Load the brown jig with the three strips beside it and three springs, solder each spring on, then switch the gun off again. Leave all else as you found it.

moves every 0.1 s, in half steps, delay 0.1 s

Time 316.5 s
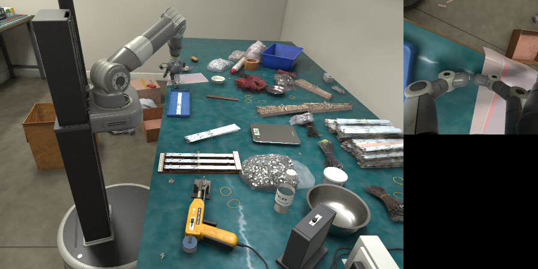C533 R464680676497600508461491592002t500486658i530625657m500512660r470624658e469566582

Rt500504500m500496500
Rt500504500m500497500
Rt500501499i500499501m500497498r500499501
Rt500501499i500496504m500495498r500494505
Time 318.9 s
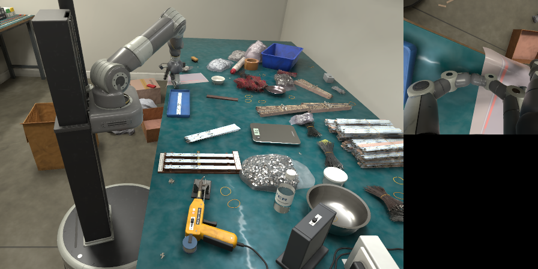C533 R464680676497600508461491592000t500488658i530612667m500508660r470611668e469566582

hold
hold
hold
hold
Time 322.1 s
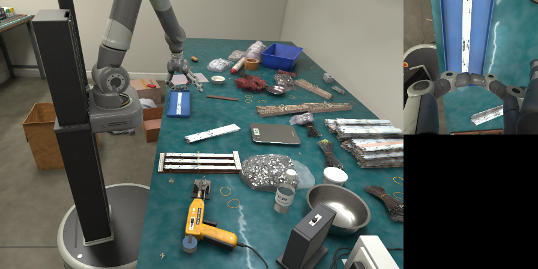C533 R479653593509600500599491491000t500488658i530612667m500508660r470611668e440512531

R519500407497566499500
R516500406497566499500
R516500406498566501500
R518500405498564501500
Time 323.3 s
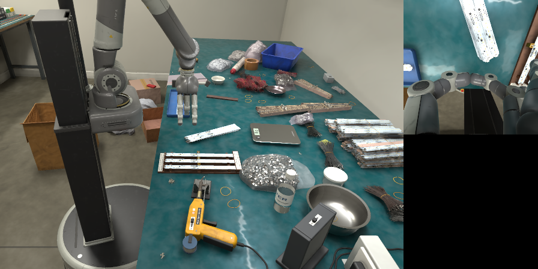C533 R490653530499600492494492400000t500488658i530612667m500508660r470611668e430508515

R518500405497564499500
R518500405497566499500
R518500405497566499500
R518500405498566501500
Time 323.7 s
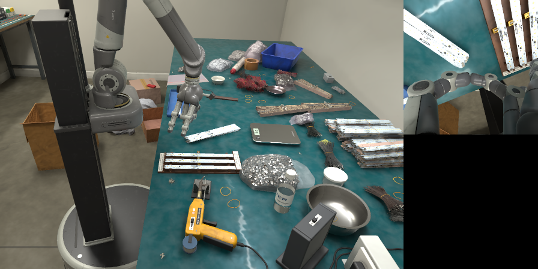C533 R494653509495600494446492416000t500488658i530612667m500508660r470611668e433509512

R518500405498566501500
R520500404497566499500
R518500405497566499500
R518502405498566501500e537512472
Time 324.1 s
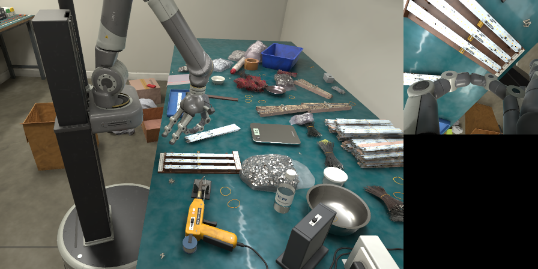C533 R497653488492600497412492453000t500488658i530612667m500508660r470611668e441511508

R517510411498562501500e543514471
R512538431499548498500
R508566457499530498500
R504572479497514499500
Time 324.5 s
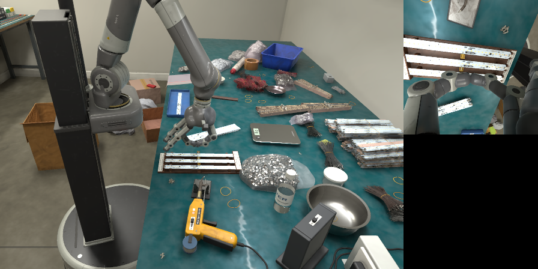C533 R501659471491600500401491493000t500488658i530612667m500508660r470611668e454515502

R502562495
R499534503499498498500
hold
R498500501
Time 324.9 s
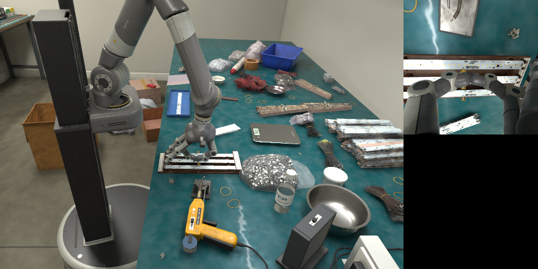C533 R501669469491600500400491497000t500488658i530612667m500508660r470611668e461519500

Rt500502498i500499500m500497499
hold
Ri500499501
hold
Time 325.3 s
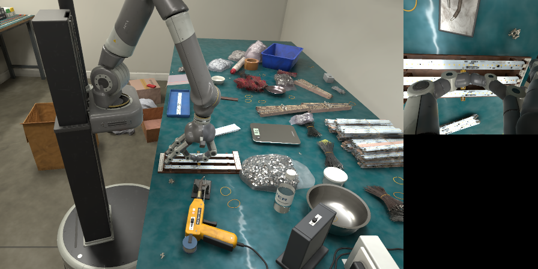C533 R501669469492600500400492497000t500488658i530611667m500508660r470611668e460519501

hold
hold
Ri500501499
hold
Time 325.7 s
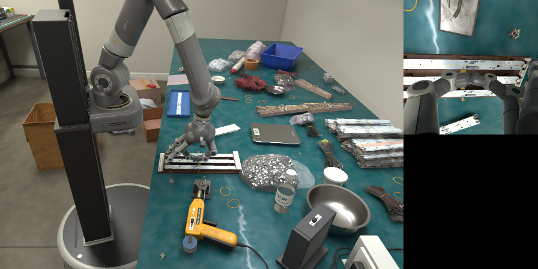C533 R501669469492600500400492497000t500488658i530611668m500507660r470611668e460519501

hold
Ri500499500
hold
hold
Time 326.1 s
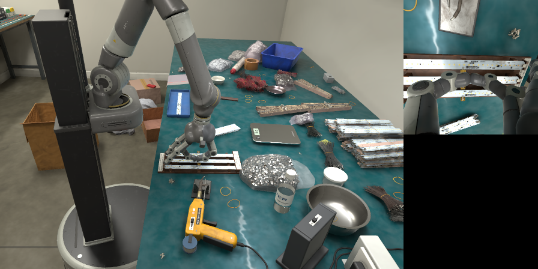C533 R501669469492600500400492497000t500488658i530611667m500507660r470611668e460519501

hold
hold
hold
hold
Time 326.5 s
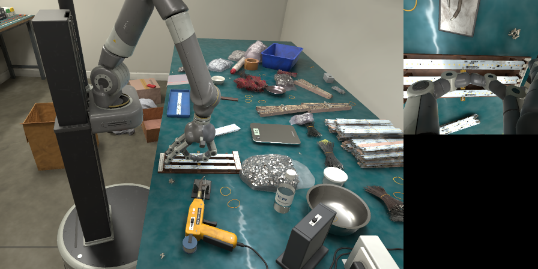C533 R501669469492600500400492497000t500488658i530610668m500507660r470611668e460519501

hold
hold
hold
hold
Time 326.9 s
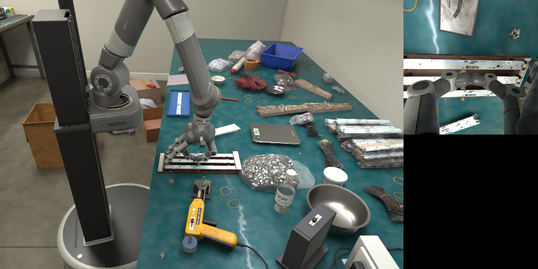C533 R501669469492600500400492497000t500488658i530610668m500507660r470611668e460519501

hold
hold
hold
hold
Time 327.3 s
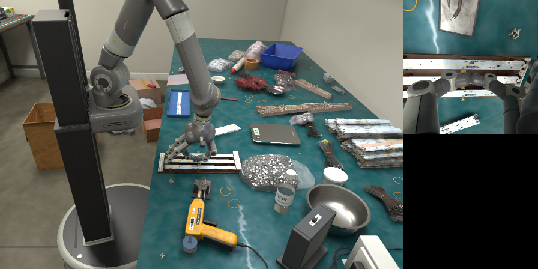C533 R501669469492600500400492497000t500488658i530610668m500507660r470611668e460519501

hold
hold
hold
hold
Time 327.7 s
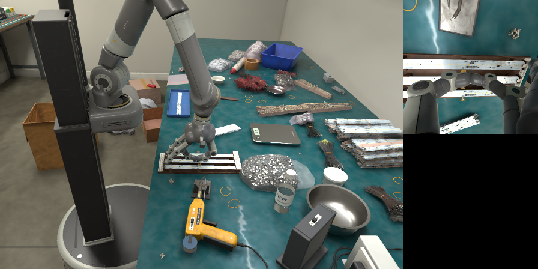C533 R501669469492600500400492497000t500488658i530610668m500507660r470611668e460519501

hold
hold
hold
hold
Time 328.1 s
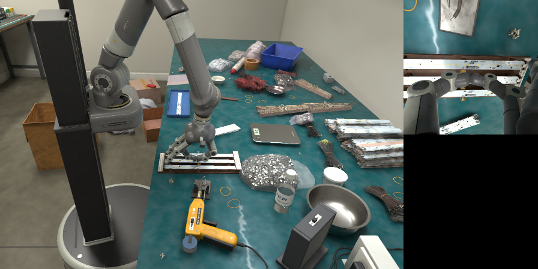C533 R501669469492600500400492497000t500488658i530610668m500507660r470611668e460519501

hold
hold
hold
hold
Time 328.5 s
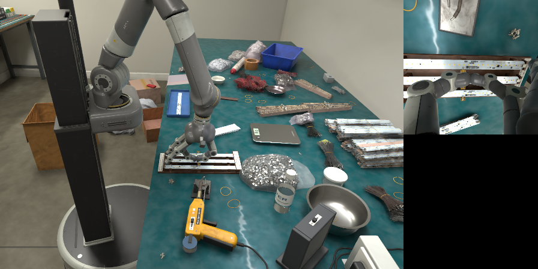C533 R501669469492600500400492497000t500488658i530610668m500507660r470611668e460519501

R502502499
R510512501
R517522502
R514522501
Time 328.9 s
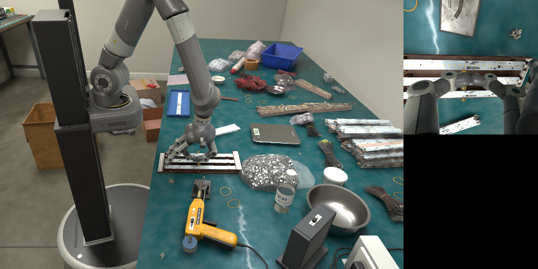C533 R502671469492600500400492497000t500488658i530610668m500507660r470611668e463521500

R507516501
hold
R500502500
hold
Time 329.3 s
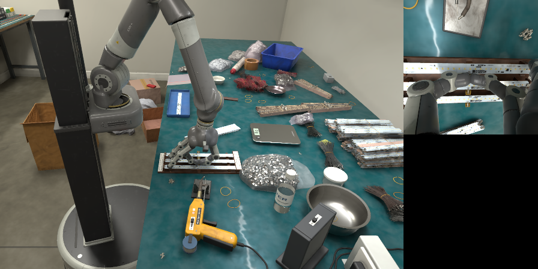C533 R504674470491600500400491497000t500488658i530610668m500507660r470611668e466522500

hold
hold
hold
hold
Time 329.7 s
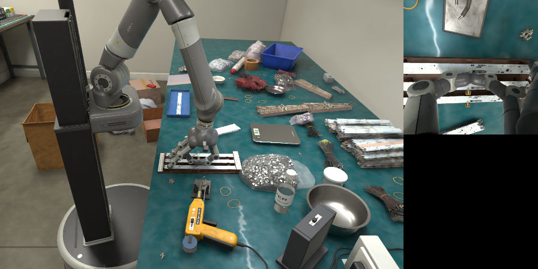C533 R504674469492600500400492497000t500488658i530610668m500507660r470611668e466522500

hold
hold
hold
hold
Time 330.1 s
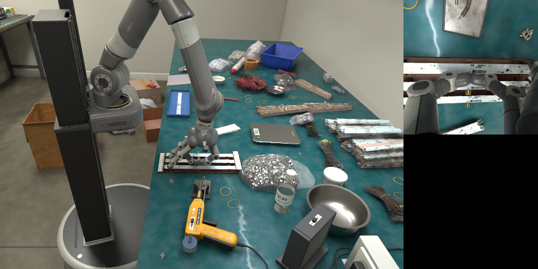C533 R504674470492600500400492497000t500488658i530610668m500507660r470611668e466522500

hold
hold
hold
hold
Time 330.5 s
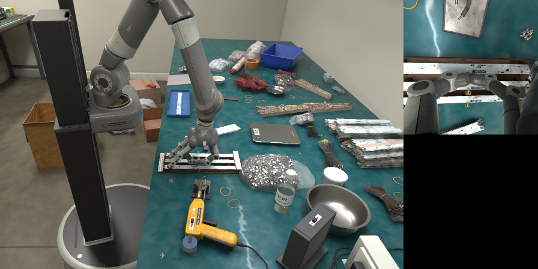C533 R504674470492600500400492497000t500488658i530610668m500507660r470611668e466522500

hold
hold
hold
hold
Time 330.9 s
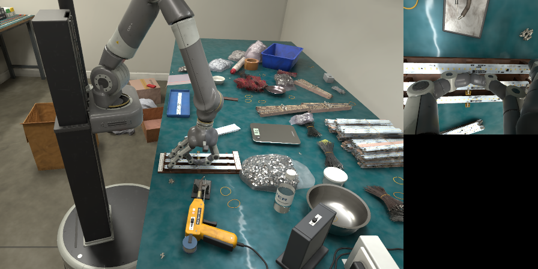C533 R504674470492600500400492497000t500488658i530610668m500507660r470611668e466522500

R498502501
R498504501
hold
R500502500
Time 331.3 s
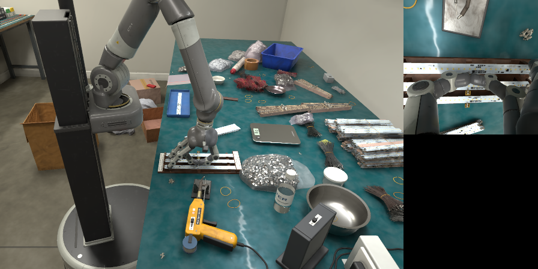C533 R503675470492600500400492497000t500488658i530610668m500507660r470611668e466522499

hold
hold
hold
hold
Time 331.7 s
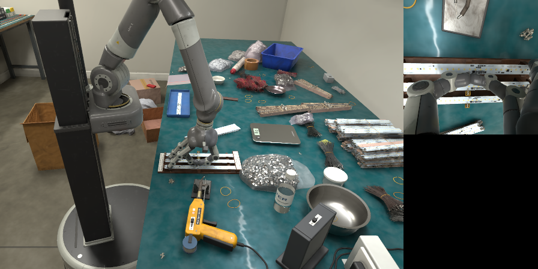C533 R503675470492600500400492497000t500488658i530610668m500507660r470611668e466522499

Rt500502499m500498499
Rt500501500m500499500
Rt500499500m500501500
Rt500498500m500502500
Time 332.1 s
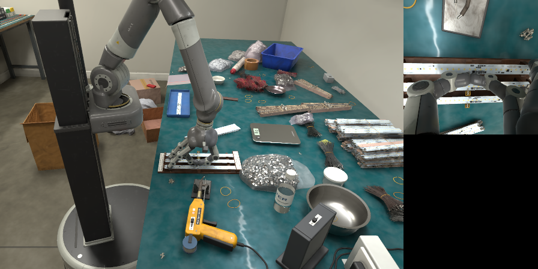C533 R503675470492600500400492497000t500488658i530610668m500507661r470611668e466522499

Rt500496500m500504500
Ri500505497m500506500r500505497
Ri500506496r500506496
Rm500503500
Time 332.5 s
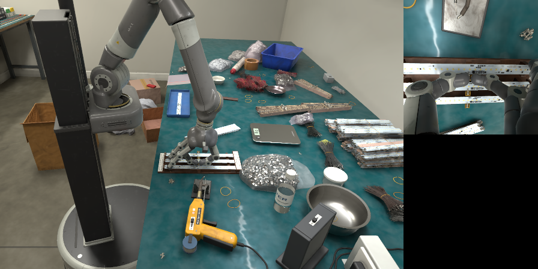C533 R503675470492600500400492497004t500485658i530613666m500512661r470614666e466522499

Rr500502498
Rt500499500r500504496
Rr500505496
Rr500504497
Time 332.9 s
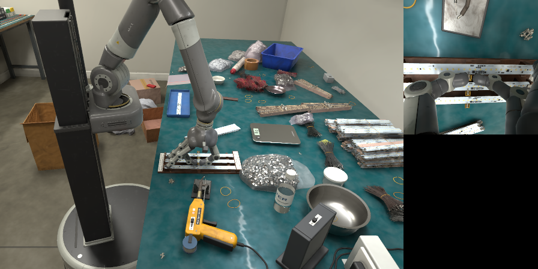C533 R503675470492600500400492497007t500484658i530616664m500514661r470614666e466522499

Rr500505496
hold
hold
hold
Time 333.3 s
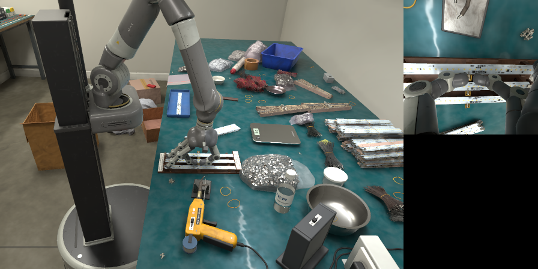C533 R503675470492600500400492497007t500484658i530616664m500514661r470617663e466522499

hold
hold
hold
hold
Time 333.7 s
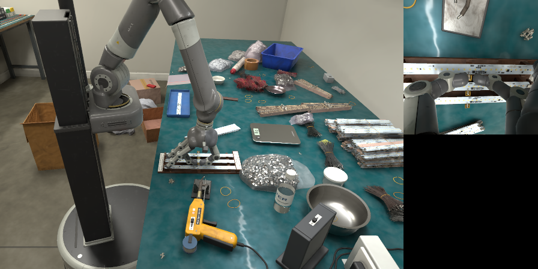C533 R503675470492600500400492497007t500484658i530616664m500514661r470617663e466522499

Ri500504497r500505496
Ri500505496
Ri500505496r500505496
Ri500504497r500504496
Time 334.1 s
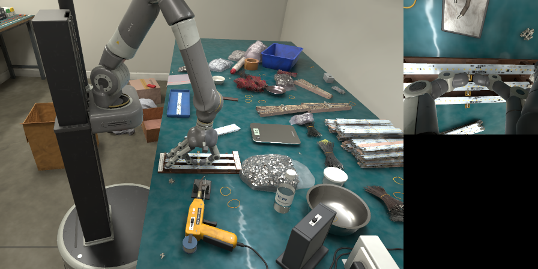C533 R503675470492600500400492497007t500484658i530620661m500514661r470621661e466522499

Ri500503497
Ri500502498
hold
Rr500501499
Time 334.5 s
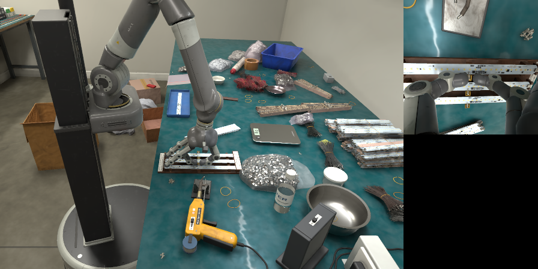C533 R503675470492600500400492497007t500484658i530623658m500514661r470624658e466522499

Ri500501499
hold
hold
hold
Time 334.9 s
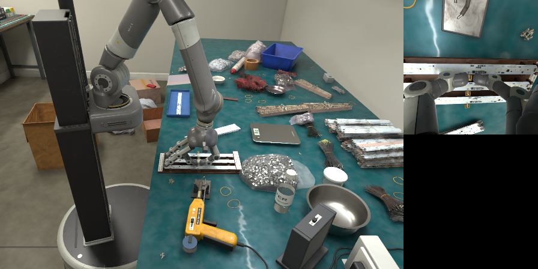C533 R503675470492600500400492497007t500484658i530624657m500514661r470624657e466522499

hold
hold
hold
hold
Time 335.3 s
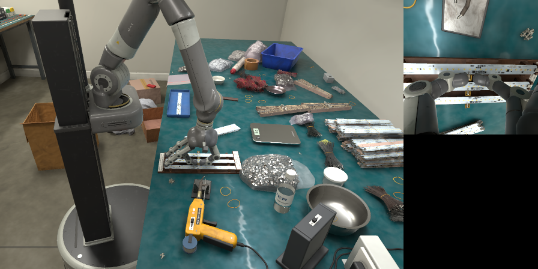C533 R503675470492600500400492497007t500484658i530624657m500514661r470624657e466522499

hold
hold
hold
R500474500
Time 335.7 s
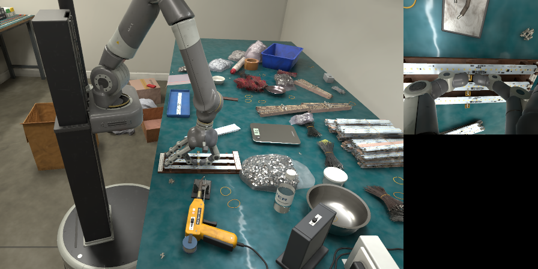C533 R503675470492600500400492497007t500484658i530624657m500514661r470624657e466522499

R500446500
R500424500500498500500
R499418498500492500500
R501430497500472500500
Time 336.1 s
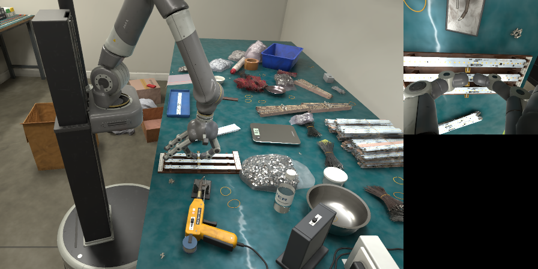C533 R504662470492600500400492495007t500484658i530624657m500514661r470624657e454516503

R501448493500452500500
R504474491501440502500
R504492491501434502500
R502500492500432500500
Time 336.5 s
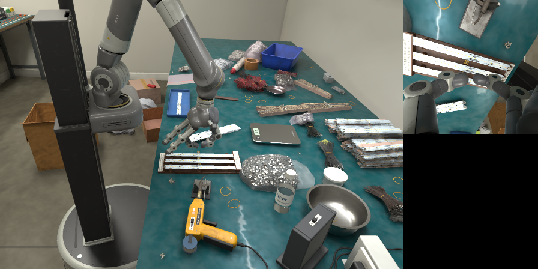C533 R504653468493600497409492459007t500484658i530624657m500514661r470624657e448513503

R501498490501432497500
R501498490502432499500
R502500492500432500500
R502500492500432500500
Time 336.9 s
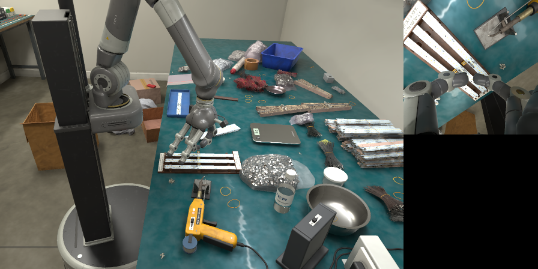C533 R504653466496600495443493418007t500484658i530624657m500514661r470624657e446513502

R501498490502434499500
R501500490502434499500
R503500489502432499500e490500483
R503498489502432499500
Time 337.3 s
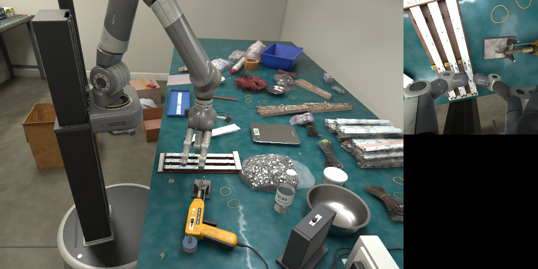C533 R505653464499600494491494401007t500484658i530624657m500514661r470624657e444512499

R501498490502432499500
R502500492501434502500
R504498491501434502500
R503498489503432501500
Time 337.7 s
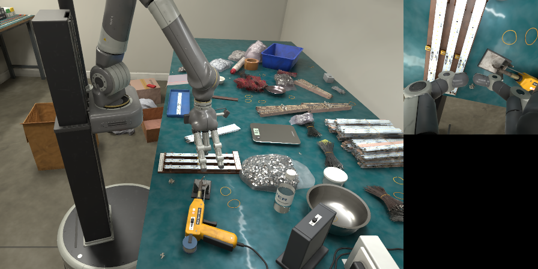C533 R506652462502600495542495409007t500484658i530624657m500514661r470624657e443512496

R501500490502432499500
R501500490500432500500
R501500490501434502500
R501500490501434502500
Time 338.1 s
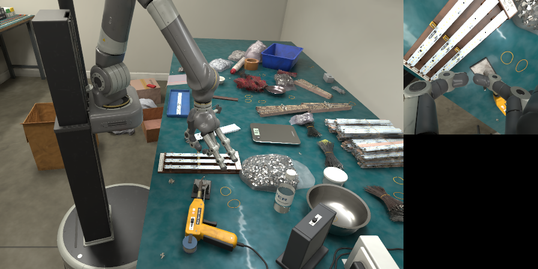C533 R506652460503600497582496442007t500484658i530624657m500514661r470624657e443513494

R503500489501432502500
R504498491501432502500
R504498491501432502500
R501500490500432500500
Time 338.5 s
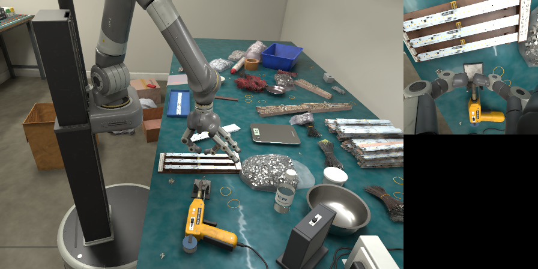C533 R507652458503600500600497491007t500484658i530624657m500514661r470624657e443514490

R501500490500434500500
R503498489498434501500
R503498489499432503500e497504479
R502500492499432503500
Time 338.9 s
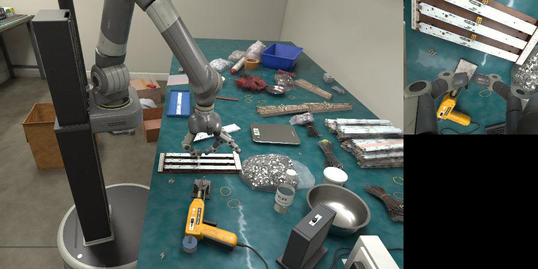C533 R507652456502600500594498535007t500484658i530624657m500514661r470624657e443514488

R503500489500434500500
R504500491500432500500
R502500492498434501500
R502500492498442501500
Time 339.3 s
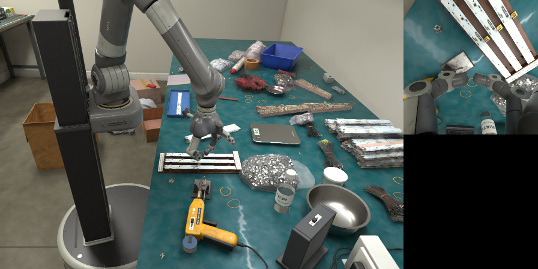C533 R508652453501600501558499582007t500484658i530624657m500514661r470624657e442515483

R503498494498454501500
R500498496500474500500
hold
R500500500500500500500
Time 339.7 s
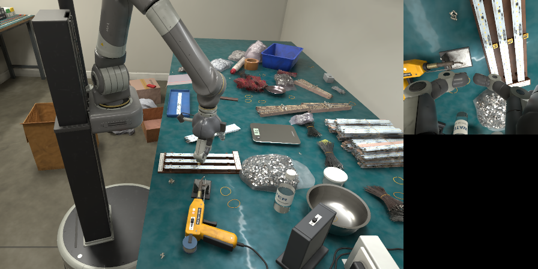C533 R508652452500600500532500595007t500484658i530624657m500514661r470624657e442515482

hold
hold
hold
hold
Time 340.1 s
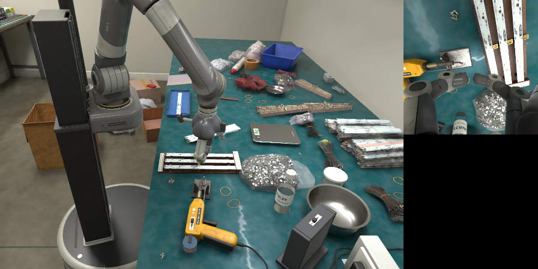C533 R508652452500600500533500595007t500484658i530624657m500514661r470624657e442515482

hold
hold
hold
hold
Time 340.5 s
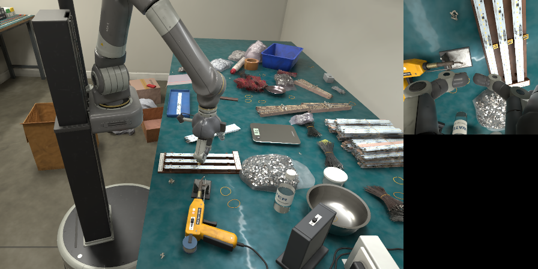C533 R508652452500600500533500595007t500484658i530624657m500514661r470624657e442515482

hold
hold
hold
hold
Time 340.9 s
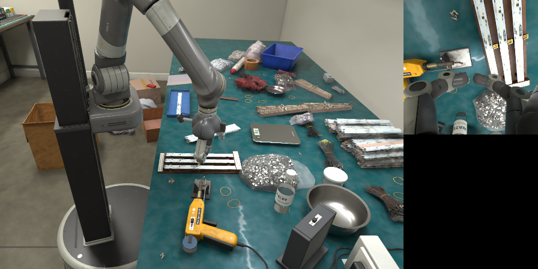C533 R508652452500600500533500595007t500484658i530624657m500514661r470624657e442515482

hold
hold
hold
hold
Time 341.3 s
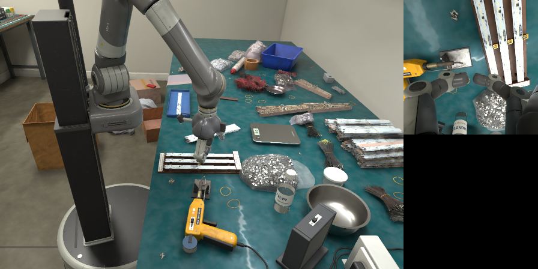C533 R508652452500600500533500595007t500484658i530624657m500514661r470624657e442515482

hold
hold
hold
hold
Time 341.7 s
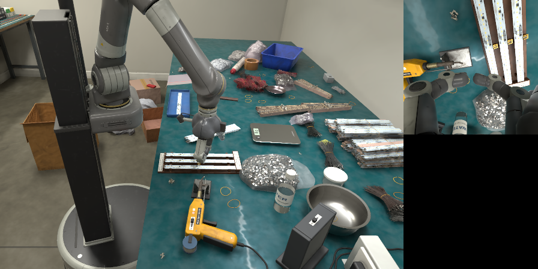C533 R508652452500600500533500595007t500484658i530624657m500514661r470624657e442515482

hold
hold
hold
hold
